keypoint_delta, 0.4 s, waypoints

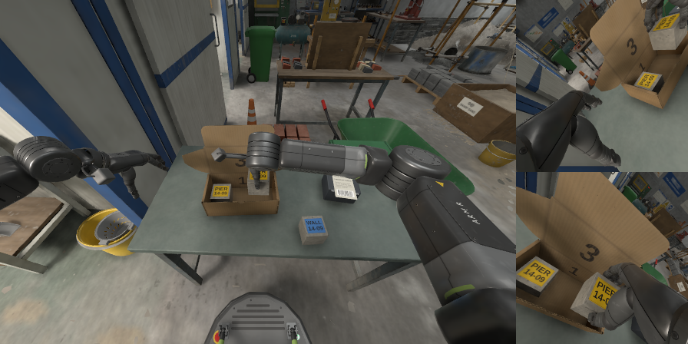R 0 430 379, 0 100 0, 3 0 100, 65, tips 15 9 124, 21 89 125, 4 89 125, -12 89 121, -28 85 109. L -332 409 345, 4 100 8, -41 9 -91, 96, tips 15 12 123, 21 -104 125, 4 -107 126, -13 -107 122, -28 -105 102. Base. Head 0 45. Camera 600, 0 73 68, 100 0 0

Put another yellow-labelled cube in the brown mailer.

R439529515501500516499499488t501535493i499482499m500489499r499494500l502498500 L500500499500501502500500501t500500500i500498500m500500499r500500500l500500500 B500500500 E500495
